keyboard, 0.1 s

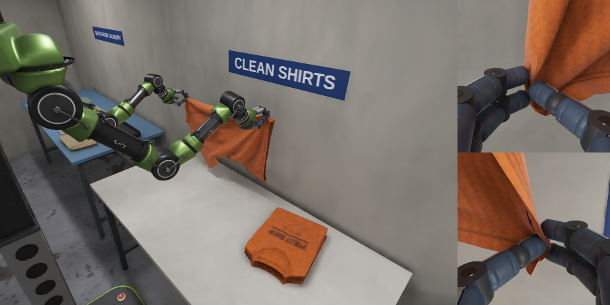R 158 471 1131, 71 24 66, 18 -97 16, 0, tips 0 2 142, 12 14 145, -12 15 145. L -266 528 1582, 69 32 65, -24 95 -22, 0, tips 0 5 144, 12 -12 147, -12 -9 147. Base. Camera 1017, 0 50 87, 100 1 0

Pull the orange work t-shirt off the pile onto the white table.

R> a8 f10 s8 k1 j1 L> a8 f9 s8 k1
